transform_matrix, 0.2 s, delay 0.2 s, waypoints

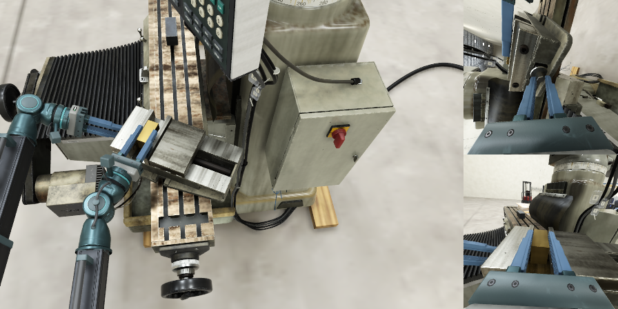R 870 437 103, 95 30 -4, 30 -95 1, 32. L 846 540 33, 53 -78 -33, -47 6 -88, 18. Camera 584 -29 898, 41 27 -87, 61 -79 5
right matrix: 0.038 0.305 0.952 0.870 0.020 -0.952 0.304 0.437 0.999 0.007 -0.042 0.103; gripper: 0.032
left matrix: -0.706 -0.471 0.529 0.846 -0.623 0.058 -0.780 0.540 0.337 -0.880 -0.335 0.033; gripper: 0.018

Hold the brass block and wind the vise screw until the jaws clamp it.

right matrix: 0.028 0.304 0.952 0.870 0.013 -0.953 0.303 0.436 1.000 0.004 -0.031 0.104; gripper: 0.000
left matrix: -0.469 -0.717 0.516 0.841 -0.592 -0.179 -0.786 0.539 0.655 -0.674 -0.341 0.031; gripper: 0.023
